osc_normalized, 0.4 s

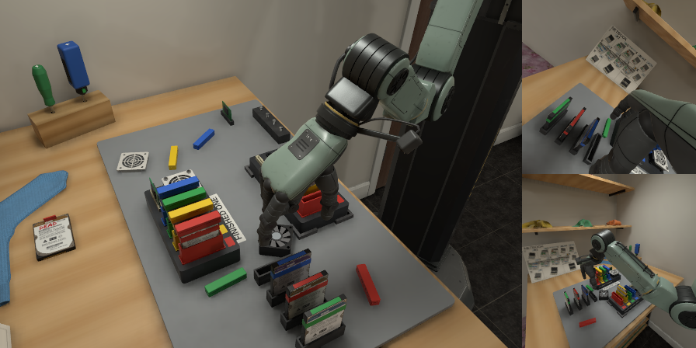R 665 -8 158, -2 0 -100, 92 -39 -1, 66, tips 19 -2 149, 19 114 150, 8 52 90, -13 49 79. Base. Camera 1049 238 649, -58 -48 -65, -64 77 0

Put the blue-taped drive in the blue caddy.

[0.143, 0.070, -0.088, -0.007, 0.004, 0.000, -0.14, 0.000, 0.000, 0.000, 0.000, 0.000, 0.000, 0.000, 0.000, 0.000, 0.000, 0.000, 0.000, 0.000, 0.000, 0.000]
